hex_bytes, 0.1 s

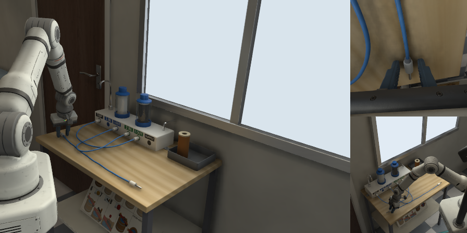R -504 599 1325, -20 94 27, -79 1 -62, 32. Camera 616, 3 33 94, 100 -8 0

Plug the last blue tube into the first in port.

800800800800800800FF3
